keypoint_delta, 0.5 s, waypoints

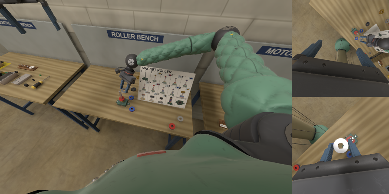R -157 530 464, -36 85 -38, -73 0 68, 47. L -414 144 444, 0 100 0, 95 0 31, 110. Base. Head -18 53. Camera 733, 0 80 60, 100 0 0

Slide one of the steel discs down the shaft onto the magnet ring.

R453504518499499504510499487 L499500499501499501501500501 B500500500
